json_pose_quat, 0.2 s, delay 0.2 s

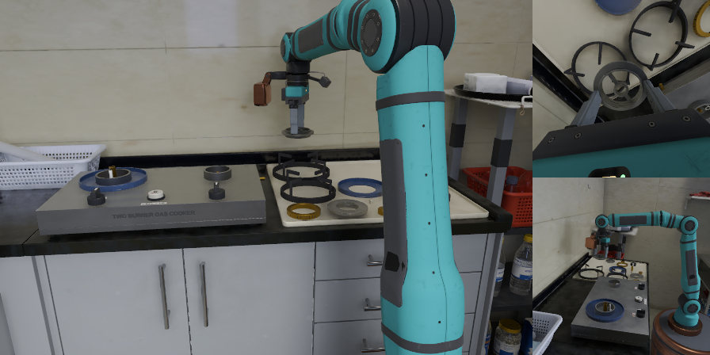R 742 91 172, 0 0 -100, -93 38 0, 75. Camera -461 302 402, 95 -9 -30, -10 -99 -2
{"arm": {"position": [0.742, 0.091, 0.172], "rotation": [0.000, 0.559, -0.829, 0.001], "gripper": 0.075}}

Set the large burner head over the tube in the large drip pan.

{"arm": {"position": [0.707, 0.224, 0.182], "rotation": [0.001, 0.562, -0.827, 0.001], "gripper": 0.065}}
